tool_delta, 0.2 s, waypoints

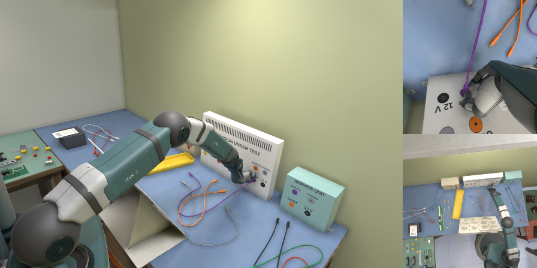R 256 651 927, 88 36 31, -46 78 42, 0, tips 17 34 107, 19 53 108, 6 45 62. Base. Camera 720, 2 43 90, 100 -5 0

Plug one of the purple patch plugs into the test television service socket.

R501502498500500500506t500495501i499504500m500500500 B500500499
